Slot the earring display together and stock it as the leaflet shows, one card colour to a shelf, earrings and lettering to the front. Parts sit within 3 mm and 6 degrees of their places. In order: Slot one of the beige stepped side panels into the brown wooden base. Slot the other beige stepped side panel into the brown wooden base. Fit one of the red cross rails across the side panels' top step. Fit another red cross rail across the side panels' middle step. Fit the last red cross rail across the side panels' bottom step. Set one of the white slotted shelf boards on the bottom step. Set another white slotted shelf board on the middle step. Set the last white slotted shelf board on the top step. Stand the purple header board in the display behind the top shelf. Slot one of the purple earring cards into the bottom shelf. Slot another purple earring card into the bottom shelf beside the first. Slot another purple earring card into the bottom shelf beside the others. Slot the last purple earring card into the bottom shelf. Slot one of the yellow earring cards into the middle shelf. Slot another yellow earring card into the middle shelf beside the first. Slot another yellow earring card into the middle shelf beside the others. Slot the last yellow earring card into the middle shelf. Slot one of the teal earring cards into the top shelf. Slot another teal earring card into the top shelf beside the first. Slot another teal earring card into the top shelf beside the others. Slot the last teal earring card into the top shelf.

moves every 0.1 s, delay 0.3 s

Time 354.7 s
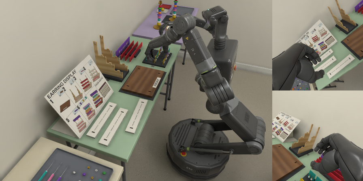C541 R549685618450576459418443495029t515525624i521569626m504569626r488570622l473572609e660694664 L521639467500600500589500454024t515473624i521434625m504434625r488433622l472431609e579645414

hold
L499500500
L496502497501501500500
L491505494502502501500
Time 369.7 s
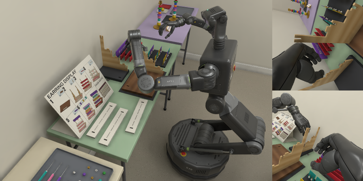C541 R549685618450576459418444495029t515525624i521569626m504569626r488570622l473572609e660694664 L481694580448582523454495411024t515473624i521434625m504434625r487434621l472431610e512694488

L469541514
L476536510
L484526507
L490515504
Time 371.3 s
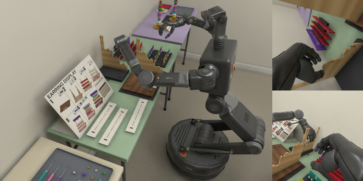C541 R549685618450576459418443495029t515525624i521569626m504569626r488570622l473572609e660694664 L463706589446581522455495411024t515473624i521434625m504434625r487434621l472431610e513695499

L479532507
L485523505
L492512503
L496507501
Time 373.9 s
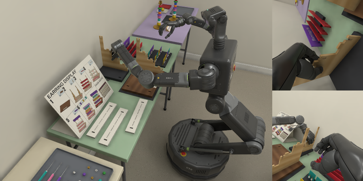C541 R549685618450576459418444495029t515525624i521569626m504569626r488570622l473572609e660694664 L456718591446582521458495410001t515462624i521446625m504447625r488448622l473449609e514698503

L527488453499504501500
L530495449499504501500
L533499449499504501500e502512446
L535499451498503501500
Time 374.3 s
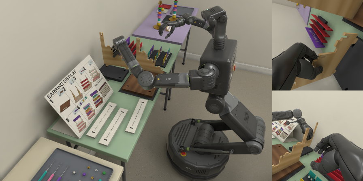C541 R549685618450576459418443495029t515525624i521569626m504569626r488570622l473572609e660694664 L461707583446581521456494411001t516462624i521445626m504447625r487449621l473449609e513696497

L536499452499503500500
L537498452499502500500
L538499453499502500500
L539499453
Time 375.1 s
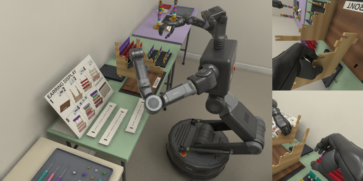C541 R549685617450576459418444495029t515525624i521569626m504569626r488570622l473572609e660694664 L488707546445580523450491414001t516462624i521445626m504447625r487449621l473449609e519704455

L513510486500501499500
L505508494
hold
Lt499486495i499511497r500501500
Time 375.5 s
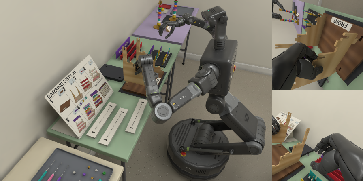C541 R549685617450576459418444495029t515525624i521569626m504569626r488570622l473572609e660694664 L499709533445580523449490414001t516462624i521445626m504447625r487449621l473449609e528702438

L501499500
hold
Li500510496r501503499
hold
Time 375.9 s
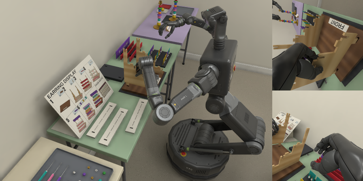C541 R549685617450576459418444495029t515525624i521569626m504569626r488570622l473572609e659694664 L500711532446581523449490415001t515462624i521445626m504447625r487449622l473449609e530702436

hold
L501499500
hold
hold
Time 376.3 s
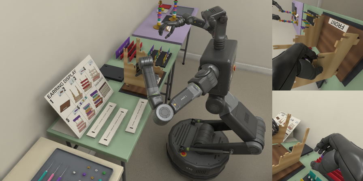C541 R549685617450576459418444495029t515525624i521569626m504569626r488570622l473572609e659694664 L500711532446581523449490415001t515462624i521446626m504447625r487449622l473449609e530702436

L501502500503500500500e505498493
L501505500506499500500
L502505500506499499500
L502503499505499499500
L501501500
hold
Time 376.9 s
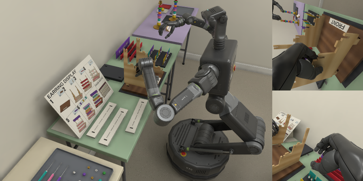C541 R549685618450576459418444495029t515525624i521569626m504569626r488570622l473572609e659694664 L500712533446580526449493414001t515462624i521446626m504447625r487449622l473449609e532702434

hold
hold
L502503499
L502508499
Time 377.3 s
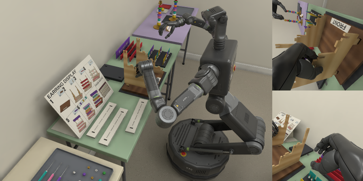C541 R549685617450576459418444495029t515525624i521569626m504569626r488570622l473572609e659694664 L500713533446579529450498414001t515462624i521446626m504447625r488449622l473449609e534702432

L502510499
L501509499
L501510499
L501510499
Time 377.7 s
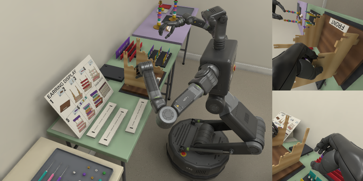C541 R549685617450576459418444495029t515525624i521569626m504569626r488570622l473572609e659694664 L500715533446579529450498414001t515462624i521446626m504447625r487449622l473449609e534702431

L501507499
hold
L501502499500500500500
hold
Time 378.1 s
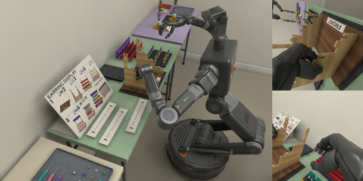C541 R549685617450576459418444495029t515525624i521569626m504569626r488570622l473572609e659694664 L500719533446579529450498414001t515462624i521446626m504447625r487449622l472449609e535703430

hold
L500499500t502486495i499510496m500502499
hold
hold
hold
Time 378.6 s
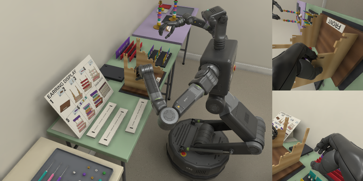C541 R549685617450576459418444495029t515525624i521569626m504569626r488570622l473572609e659694664 L500719532446579530450498414001t514462624i521446626m504447625r487449622l472449609e536703430

L501499500
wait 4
Rt500505500i500494500m500494500r500495500l500495500 Lt501493498i499505498m500501500r500502499
Lt500499500i500501500m500501500r500501500
Ri500494500m500494500r500495500l500495500 Lt500501500i500499500m500499500r500499500l500499500
Rt500504500i500496499m500496499r500495500l500495500 Lt500501500i500498500m500498500r500498500l500498500
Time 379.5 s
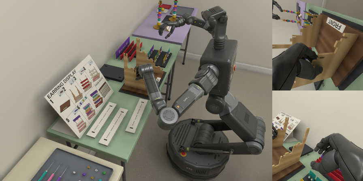C541 R549685617450576459418444495029t515525624i521569626m504569626r488570622l473572609e659694664 L500719533446579529450498414001t514462624i521446626m504447625r487449622l472449609e536703430

Rt500502499i500497499m500498499r500497500 Lt500502500i500498500m500497500r500497500l500497500
Rt501515495i500491497m500495498 L500499499t500502500i500497500m500497500r500497500l500496500
Rt500501500i500501500m500501500 Lt500508500i500491500m500491500r501492499l500489500
Rt501510497i500496499m500498499 Lt501511500i500488499m500487500r501487500l500487500
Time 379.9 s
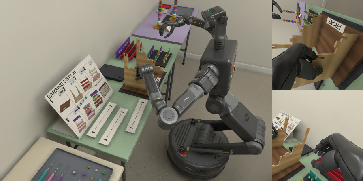C541 R549685617450576459418444495017t515530624i521562626m504562626r488563622l473566609e659694664 L500719533446579529450498414005t514465624i521444626m504446625r487448622l473448609e536703430

Rt502517493i499492497m500495498 Lt501508500r500490499l500489500
Rt500497501i500502501m500501501 Lr500491500l500490500
Rt500502500i500499500m500499500 Lt500501500
Rt499488505i500505502m500504502
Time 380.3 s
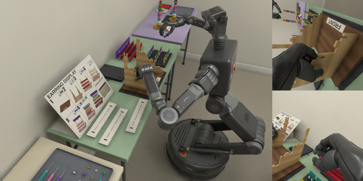C541 R549685617450576459418444495007t515537623i521559624m504560624r488562622l473564609e659694664 L500719532446579529450498414020t514471625i521436626m504437625r488439621l472438609e536703430

Rt499492503i500503501
hold
L505494498
L512484495
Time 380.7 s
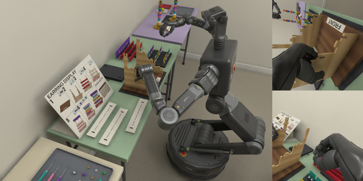C541 R549685617450576459418444495002t516541622i521557624m504559624r488562622l473564609e659694664 L500719532446579529450498414030t515475625i521431625m504431625r488431621l472428609e536703430

L519471492
L524459489501500499500
L519451487502499497500
L507447486505497494500
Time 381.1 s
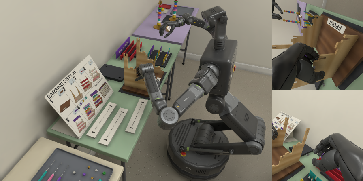C541 R549685617450576459418444495012t515533624i521561625m504561625r488562622l473564609e659694664 L502717532446579529450498414030t515476625i521431625m504431625r488431621l472428609e536702429

L491448484508495490500
L477453483510494487500
L469457479511494486500
L468462472512494486500
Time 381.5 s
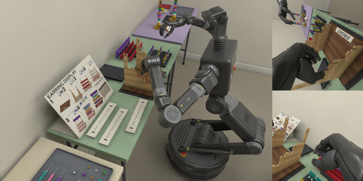C541 R549685617450576459418443495012t515533624i521561625m504561625r488562622l473564609e659694664 L509699527449580531451502413030t515476625i521431625m504431625r488431621l472428609e537695427

L469467465512494486500
L470470459511493486500
L474475460510494487500e506493493
L479481466509495489500
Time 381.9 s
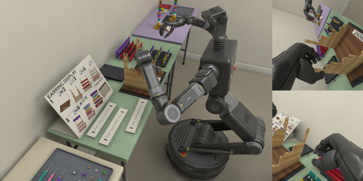C541 R549685617450576459418444495012t515533624i521561625m504561625r488562622l473564609e659694664 L499682519461583539461524411030t515476625i521431625m504431625r488431621l472428609e535694428

L486490478506496493500
L493499489
L498503497500499499500
hold
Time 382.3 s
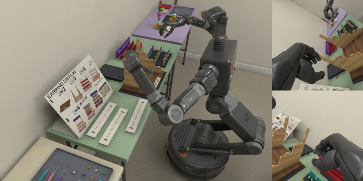C541 R549685617450576459418444495012t515533624i521561625m504561625r488562622l473564609e659694664 L488672504473583549474543414030t515476625i521431625m504431625r488431621l472428609e538691425

hold
hold
hold
hold
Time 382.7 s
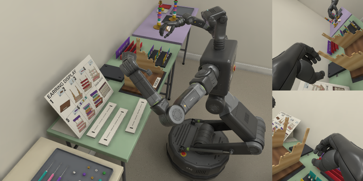C541 R549685617450576459418444495012t515533624i521561625m504561625r488562622l473564609e659694664 L486672501474583550477545414030t515476625i521431625m504431625r488431621l472428609e539691424

R500500501
R497502503500501499500
R490506507499503498500e492501501
R481510512498505497500e486502502
R473516516498507496500e479503502
R465523520499509494500e472503502
R459528522500510492500e467501502
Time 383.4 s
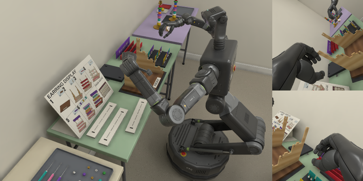C541 R547686619451577459417445497012t515533624i521561625m504561625r488562622l473564609e658695665 L486672501474583550477545414030t515476625i521431625m504431625r488431621l472428609e539691424

R456533522502511491500e462498501
R454536522505513491500e460496500
R454537522508514491500e458492498
R456534523510514491500e458488496
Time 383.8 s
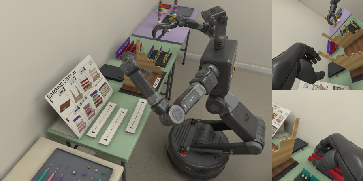C541 R534695626453580463413452507012t515533624i521561625m504561625r488562622l473564609e648696665 L486672501474583550477545414030t515476625i521431625m504431625r488431621l472428609e539691424

R460531525513513492500e460484495
R465526526515513494500e464483494
R470519526516512496500e468482493
R475511525515510498500e472483492
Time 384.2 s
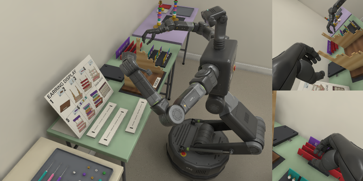C541 R515710635459588478409462519012t515533624i521561625m504561625r488562622l473564609e631693665 L486672501474583550477545414030t515476625i521431625m504431625r488431621l472428609e539691424

R481505522513508499500e478485493
R487502517511506499500e484488494
R493500511507504500500e489493496
hold
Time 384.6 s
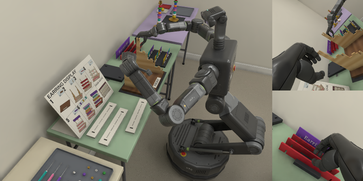C541 R502719646463593502410464525012t515533624i521561625m504561625r488562622l473564609e618686662 L486672501474583550477545414030t515476625i521431625m504431625r488431621l472428609e539691424

R501499502501501500500
hold
R501499500
hold
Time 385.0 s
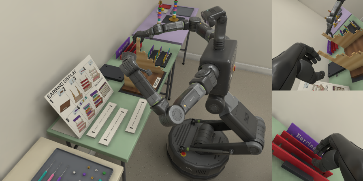C541 R498720651464592514412462527012t515533624i521561625m504561625r488562622l473564609e614683661 L486672501474583550477545414030t515476625i521431625m504431625r488431621l472428609e539691424

R501503500
R502512499
R502522499
R501530499499499500500
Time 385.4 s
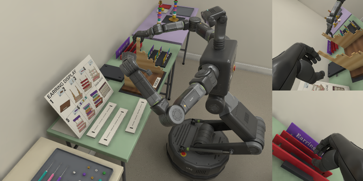C541 R498720651465592515412462527012t515533624i521561625m504561625r488562622l473564609e614683660 L486672501474583550477545414030t515476625i521431625m504431625r488431621l472428609e539691424

R501530499
R501524499
R501516499
R501508500
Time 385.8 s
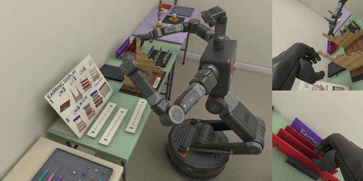C541 R498729651465593514411462527012t515533624i521561625m504561625r488562622l473564609e613687660 L486672501474583550477545414030t515476625i521431625m504431625r488431621l472428609e539691424

R501504500
hold
hold
hold
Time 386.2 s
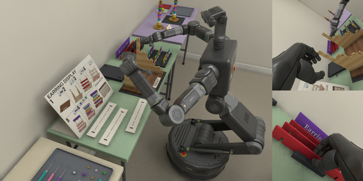C541 R498735651465593514411462527012t515533624i521561625m504561625r488562622l473564609e613691660 L486672501474583550477545414030t515476625i521431625m504431625r488431621l472428609e539691424

hold
hold
R502499501
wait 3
Rt500505500i500496500m500495500r500495500l500495500
Rt500506500
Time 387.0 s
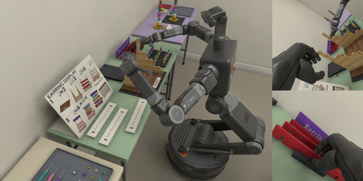C541 R499736651465593514411462527012t515533624i521561625m504561625r488562622l473564609e613691660 L486672501474583550477545414030t515476625i521431625m504431625r488431621l472428609e539691424

Rt500506500i500495500m500495500r500494500l500495500
Rm500494500r500494500l500495500
Rt500502500i500499500m500499500r500494500l500494500
Rt501507498i500498499m500499499r500498499
Rt501512495i500496498m500499498r500498499
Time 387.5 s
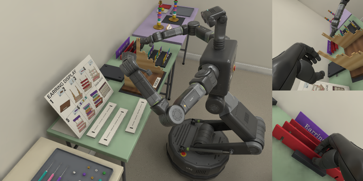C541 R499736651465593514411462527005t515537625i521558626m504557626r488557622l472559609e613691660 L486672501474583550477545414030t515476625i521431625m504431625r488431621l472428609e539691424

R501499501t502515495i500495498r500497499
Rt501513495m500497498r501497499
Rt501512496i500494498
R501493500r501496498
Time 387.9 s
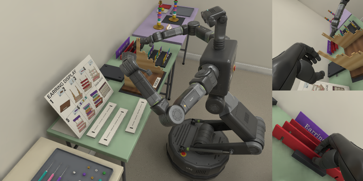C541 R499736651465593514411462527003t515538625i521556625m504556625r487555622l472553609e613691660 L486672501474583550477545414030t515476625i521431625m504431625r488431621l472428609e539691424

R501479500
R502462499i499495498r500497499
R505448497500500500500
R510444492
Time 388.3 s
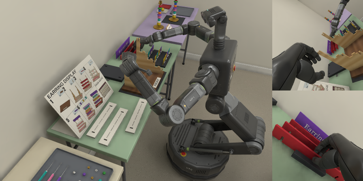C541 R499735651465593514411462526002t515538624i521556625m504555625r488554622l472553609e613691660 L486672501474583550477545414030t515476625i521431625m504431625r488431621l472428609e539691424

R515443486500500499500
R520447480499500498500e508472501
R526452474e510473501
R531459470499500498500
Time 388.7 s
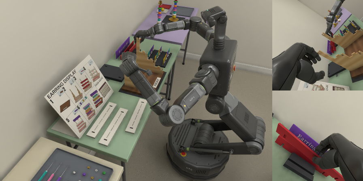C541 R501715649465593514411462527002t515539624i521557625m504555625r487553622l472553609e615682661 L486672501474583550477545414030t515476625i521431625m504431625r488431621l472428609e539691424

R535465466499499497500
R536469463499499496500
R536473460499500496500
R535475457498500497500t500511496i500494498m500499500
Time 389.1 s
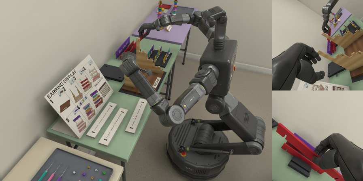C541 R511697638467594513410465527002t515539624i521557625m504555625r487553622l472553609e619672662 L486672501474583550477545414030t515476625i521431625m504431625r488431621l472428609e539691424

R531477454498499496500
R527479451498499496500
R521481447498499495500e480472484
R513483445498500495500
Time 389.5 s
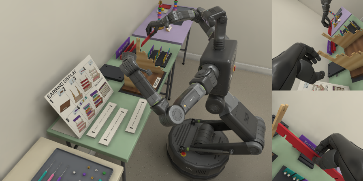C541 R525687622471595511409469527002t515539624i521557625m504555625r487553622l472553609e621665661 L486672501474583550477545414030t515476625i521431625m504431625r488431621l472428609e539691424

R504487443498500495500
R494492444498500495500
R485497445497499494500
R477501447497499495500
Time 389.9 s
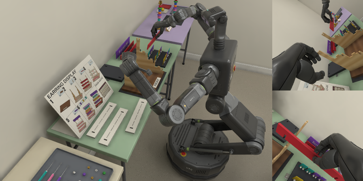C541 R532680601477597509407476527002t515539624i521557625m504555625r487553622l472553609e614655655 L486672501474583550477545414030t515476625i521431625m504431625r488431621l472428609e539691424

R470505451498499495500
R464508455498499496500
R460510458498499496500
R461513464498500497500
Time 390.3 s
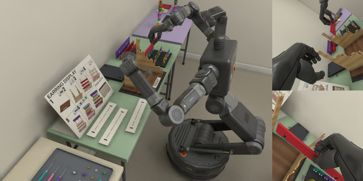C541 R525680579485599506405484527002t515539624i521557625m504555625r487553622l472553609e597648641 L486672501474583550477545414030t515476625i521431625m504431625r488431621l472428609e539691424

R467515473499500498500
R477514482499500499500
R489511492t499511496r500498499
R497507499
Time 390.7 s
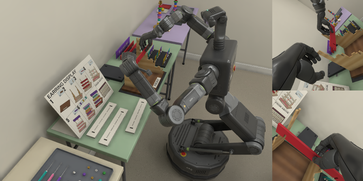C541 R510685563491600504404490527002t515539624i521557625m504555625r487553622l472553609e582649624 L486672501474583550477545414030t515476625i521431625m504431625r488431621l472428609e539691424

hold
hold
hold
R502506500500498501500
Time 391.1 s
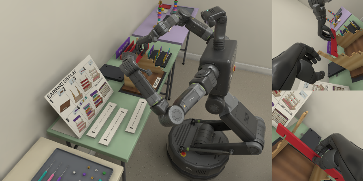C541 R505689559492600503404491527002t515539624i521557625m504555625r487552622l472553609e577651618 L486672501474583550477545414030t515476625i521431625m504431625r488431621l472428609e539691424

R502512500499496501500
R503515500499496501500
R502514500
R502512500
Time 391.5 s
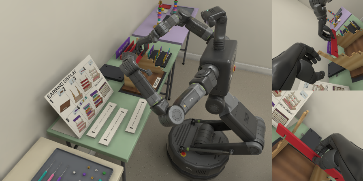C541 R505691559491600503404490525002t515539624i521557625m504555625r487552622l472553609e577652619 L486672501474583550477545414030t515476625i521431625m504431625r488431621l472428609e539691424

R501511500
R500510501
R500509501
R502505501
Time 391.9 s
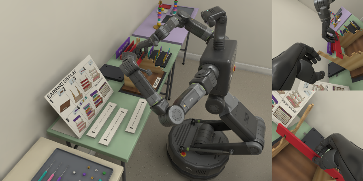C541 R506696559490599502403490523002t515539624i521557625m504555625r487553622l472553609e577655621 L486672501474583550477545414030t515476625i521431625m504431625r488431621l472428609e539691424

R504502500
R504502500
R502502500
R501502500
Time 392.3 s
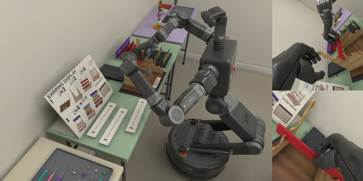C541 R505700559490599502403490522002t515539624i521557625m504555625r487553622l472553609e576657621 L486672501474583550477545414030t515476625i521431625m504431625r488431621l472428609e539691424

Rt499510497i499493498m501498499r501497499
hold
hold
R501503501500500499500t500517493i500489496m500496498r501496498
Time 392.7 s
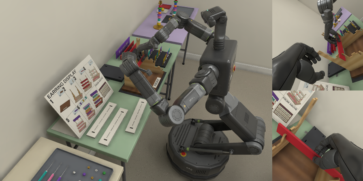C541 R506701559490600502403490523002t515540624i521557625m504555625r487553622l472553609e576657621 L486672501474583550477545414030t515476625i521431625m504431625r488431621l472428609e539691424

R501508501499500498500t501523489i500486494m500494497
R501511501499500498500t501524489
R501510500i499485494m500494498
hold
R502502500
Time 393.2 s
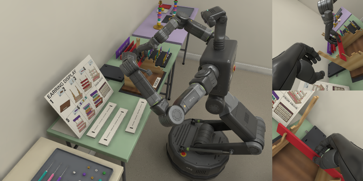C541 R506702559492600502403491523001t515540624i521557625m504555625r488552622l472553609e576658621 L486672501474583550477545414030t515476625i521431625m504431625r488431621l472428609e539691424

hold
hold
R501499500500500500500
hold
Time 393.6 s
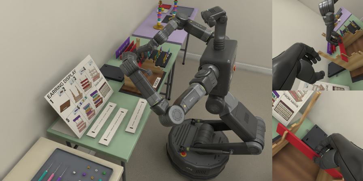C541 R505705559492600501403492523000t515540624i522556625m504555625r488552621l472553609e576659622 L486672501474583550477545414030t515476625i521431625m504431625r488431621l472428609e539691424

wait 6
Rt501517494i498489496m501496498r500497499
Rt500505499i499497499m500499500r500499500
Rt500499500i500501500m500501500r500501500l500501500
Rt500499500i501501500m500501500r500502500l500502500
Rt500499500i501502500m500502500r500502500l500503500
Rt500498500i501502500m500503500r500503500l500503500
Rt500494500i500506500m500507500r500508500l500507500
